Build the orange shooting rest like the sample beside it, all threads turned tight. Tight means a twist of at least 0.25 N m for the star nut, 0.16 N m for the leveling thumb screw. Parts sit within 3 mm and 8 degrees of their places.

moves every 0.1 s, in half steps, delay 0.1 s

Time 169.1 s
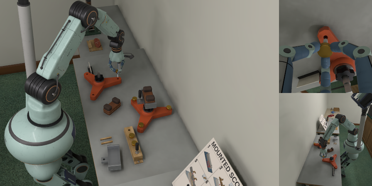C541 R469784619500600500433500425020t500481645i515509645m485509644e438662565

R502510500
R500510500
R500510500
R500512500
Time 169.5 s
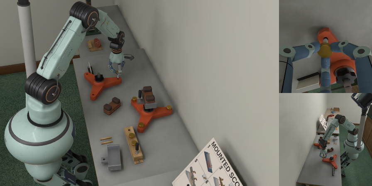C541 R470786620500600500433500425020t500481645i515509645m485509644e439663566

R500512500
R500510500
R500510500
R500510500
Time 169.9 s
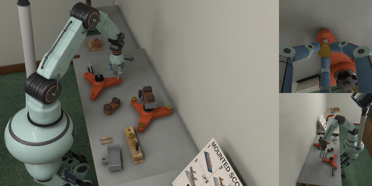C541 R469789620500600500433500425020t500481645i515509645m485509644e439665567

R500510500
R500510500
R500512498
R500512498
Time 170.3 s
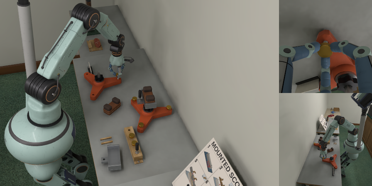C541 R469791620500600500433500425020t500481645i515509645m485509644e440666567

R500510500
R500510500
R500510500
R500512500
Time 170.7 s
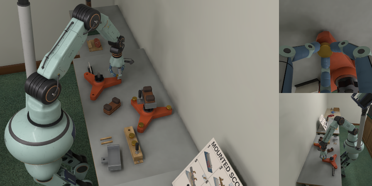C541 R469793619500600500433500425020t500481645i515509645m485509644e440667568

R502510500
R500500500
R502498500
R502500500
